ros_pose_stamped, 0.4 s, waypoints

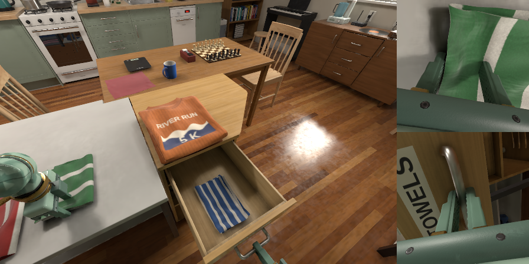R 279 -195 634, 84 42 -36, -31 -17 -93, 12. L 367 408 774, 5 3 -100, 90 44 6, 48. Base. Head 0 46. Camera 183 -1 1285, 70 0 -72, 0 -100 0
right_pose: {position: {x: 0.2786, y: -0.1951, z: 0.6345}, orientation: {x: -0.702, y: 0.430, z: -0.302, w: 0.481}}
right_gripper: {position: 0.0117}
left_pose: {position: {x: 0.3667, y: 0.4081, z: 0.7742}, orientation: {x: 0.530, y: 0.847, z: 0.029, w: 0.014}}
left_gripper: {position: 0.0478}
base: {forward: 0.0000, left: 0.0000, turn_left: 0.000}
head: {pan: 0.000, tilt: 0.800}

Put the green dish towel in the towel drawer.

right_pose: {position: {x: 0.2806, y: -0.1949, z: 0.6345}, orientation: {x: -0.700, y: 0.430, z: -0.303, w: 0.482}}
right_gripper: {position: 0.0061}
left_pose: {position: {x: 0.3727, y: 0.4121, z: 0.7722}, orientation: {x: 0.531, y: 0.846, z: 0.039, w: 0.021}}
left_gripper: {position: 0.0343}
base: {forward: -0.0003, left: 0.0000, turn_left: -0.001}
